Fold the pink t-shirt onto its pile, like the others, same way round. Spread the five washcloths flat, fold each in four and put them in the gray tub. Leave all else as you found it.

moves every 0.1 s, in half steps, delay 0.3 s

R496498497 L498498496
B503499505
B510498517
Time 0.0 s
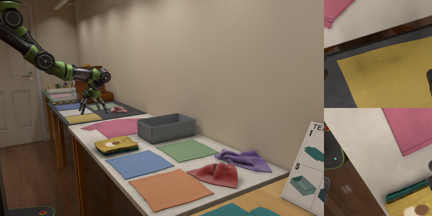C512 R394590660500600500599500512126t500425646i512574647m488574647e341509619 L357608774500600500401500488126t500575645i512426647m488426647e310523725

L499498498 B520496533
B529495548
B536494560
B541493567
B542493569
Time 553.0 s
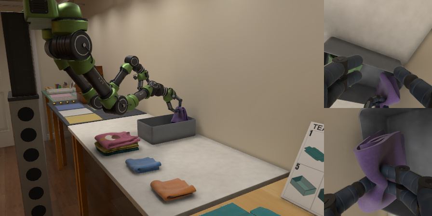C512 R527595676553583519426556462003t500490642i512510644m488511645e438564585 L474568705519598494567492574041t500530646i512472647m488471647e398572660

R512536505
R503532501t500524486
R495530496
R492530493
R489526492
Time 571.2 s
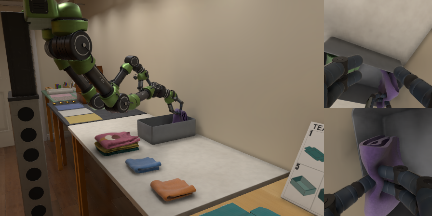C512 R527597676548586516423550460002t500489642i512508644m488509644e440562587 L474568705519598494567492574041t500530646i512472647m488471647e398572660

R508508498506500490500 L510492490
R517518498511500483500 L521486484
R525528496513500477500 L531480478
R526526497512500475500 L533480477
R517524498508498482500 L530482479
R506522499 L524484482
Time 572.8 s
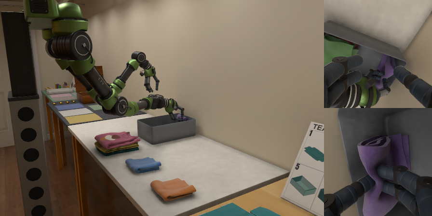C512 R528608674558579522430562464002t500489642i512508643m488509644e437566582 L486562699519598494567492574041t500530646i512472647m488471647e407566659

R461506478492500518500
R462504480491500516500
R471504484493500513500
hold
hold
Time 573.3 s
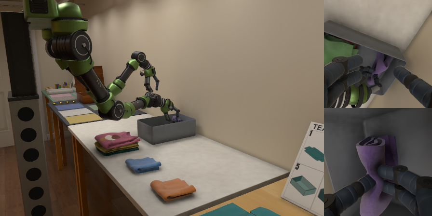C512 R520610670549586517424551461002t500489642i512508644m488509644e434570579 L486562699519598494567492574041t500530646i512472647m488471647e407566659

hold
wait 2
R504486500
R510476501
R514468504501500497500
R515468506
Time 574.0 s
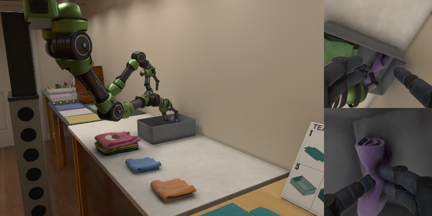C512 R518610669546587516422548460002t500490642i512508644m488509644e433570578 L486562699519598494567492574041t500530646i512472647m488471647e407566659

R515468506501500497500
R515468506501500497500
R521472509503500496500
R530476513503500494500
R536482517503500494500
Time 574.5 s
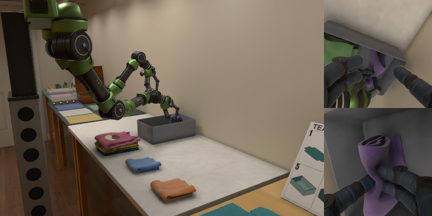C512 R521604670547587516423549460002t500490642i512508644m488509644e435568581 L486562699519598494567492574041t500530646i512472647m488471647e407566659

R539484517503500494500
R539484517505500493500
R535484515505500493500
R524488510
hold
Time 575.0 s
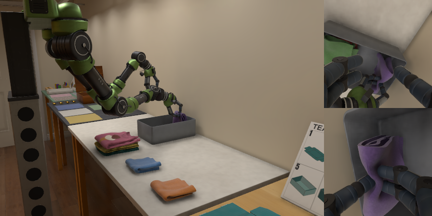C512 R528600674550585518424553461002t500489642i512508644m488509644e440564585 L486562699519598494567492574041t500530646i512472647m488471647e407566659

hold
hold
hold
hold
hold
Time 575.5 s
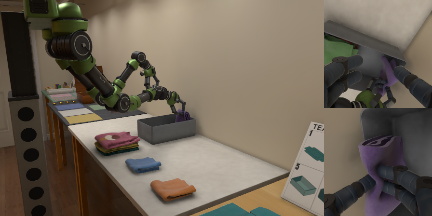C512 R532598676552583519426556462002t500489642i512508644m488509644e441562586 L486562699519598494567492574041t500530646i512472647m488471647e407566659

hold
hold
hold
hold
hold
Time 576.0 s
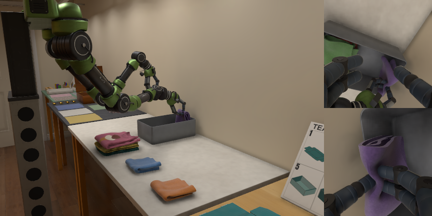C512 R532598676553583519426556462002t500489642i512508644m488509644e441562586 L486562699519598494567492574041t500530646i512472647m488471647e407566659

hold
hold
hold
hold
R501500497507500501500
R504502498514498501500
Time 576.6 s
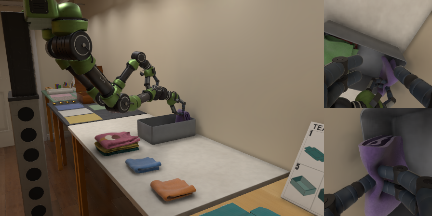C512 R532598676553583519426556462002t500489642i512508644m488509644e441562586 L486562699519598494567492574041t500530646i512472647m488471647e407566659

R504506498521498500500
R504506498522498502500
R504506498524500503500
R503508496523500504500
R491510491514500504500
R479508486505500504500
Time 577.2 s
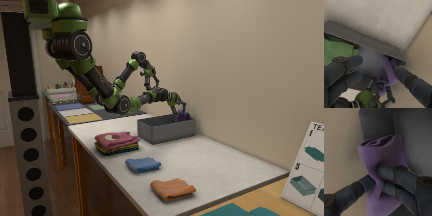C512 R533599676551581529426559468002t500489642i512508643m488509644e441565583 L486562699519598494567492574041t500530646i512472647m488471647e407566659

R467510481499500507500
R463510479498500508500
R462510480496498509500
R462510480493496508500
R462508480491496509500
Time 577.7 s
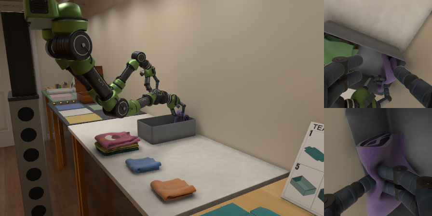C512 R529602675548581534423558472002t500489642i512508643m488509644e438568579 L486562699519598494567492574041t500530646i512472647m488471647e407566659

R461510478491496512500
R462510480488496511500
R464512481487498509500
R465514482484498509500
R471514484486498508500
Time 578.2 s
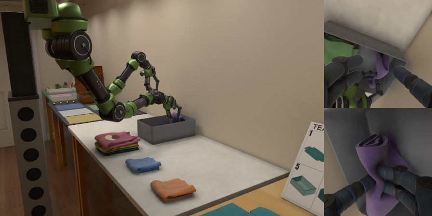C512 R521604670541586531420550468002t500490642i512508643m488509644e435571576 L486562699519598494567492574041t500530646i512472647m488471647e407566659

R478510489489498506500
hold
hold
hold
hold
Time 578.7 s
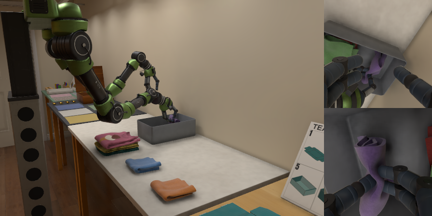C512 R515608667536590523418543462002t500490642i512508644m488510645e433572575 L486562699519598494567492574041t500530646i512472647m488471647e407566659

R490492490496500502500
R481486483494500501500
R476480477491500500500
R473480476489500501500
R472480474489500501500
R472482474489500501500
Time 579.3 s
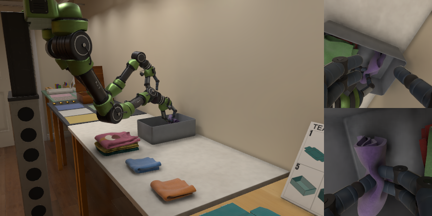C512 R513606666535591520418541461002t500490642i512508644m488510645e432573574 L486562699519598494567492574041t500530646i512472647m488471647e407566659

R464486472490500503500
R454490470489500506500
R446494468489502508500
R443496467489502508500
R447500470490502507500m500479490
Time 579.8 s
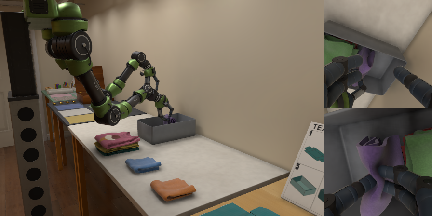C512 R507603660534593513417537458002t500490642i512508644m488510645e429575572 L486562699519598494567492574041t500530646i512472647m488471647e407566659

R451504472493500508500
R454508475496500509500
R455510477498500508500
R458512477497500506500m500479489
R462514480
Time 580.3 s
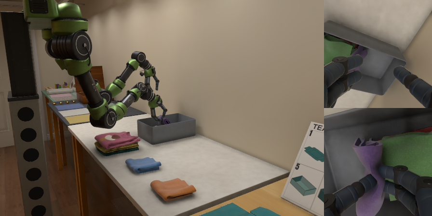C512 R495603654529595507415529456002t500490642i512508644m488509645e425578568 L486562699519598494567492574041t500530646i512472647m488471647e407566659

R467514481497500504500
R470516482
R480510488
hold
R495500496
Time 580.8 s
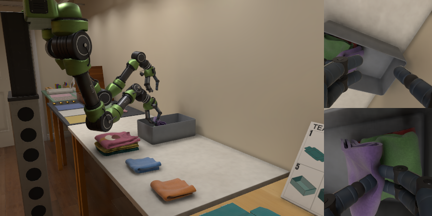C512 R487606650525597505414525456002t500490641i512508644m488509645e421580564 L486562699519598494567492574041t500530646i512472647m488471647e407566659

hold
hold
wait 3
R504508503501500497500
R510516506503500496500
R515522510503500494500
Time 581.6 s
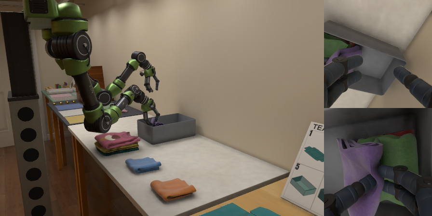C512 R485607649525597505414524456002t500490641i512508644m488509645e420580563 L486562699519598494567492574041t500530646i512472647m488471647e407566659

R517524511505500493500
R521520514506500490500
R526516515505500488500
R530512518507498487500
R531512519507500487500
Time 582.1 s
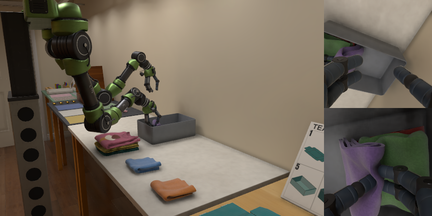C512 R489612651529595507415529457002t500490642i512508644m488509645e421580563 L486562699519598494567492574041t500530646i512472647m488471647e407566659

R531512519507500487500
R531512519507500487500
R533510519
R533508519503500494500
R534504520504500495500
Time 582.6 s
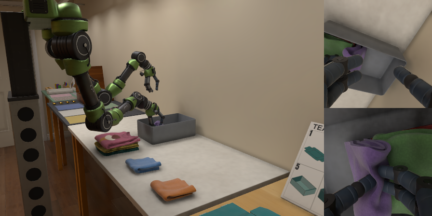C512 R496615656537592511418538458002t500490642i512508644m488509645e422579565 L486562699519598494567492574041t500530646i512472647m488471647e407566659

R534504520
R534504520502500495500
R533506519
R530508518
R529514516501500502500
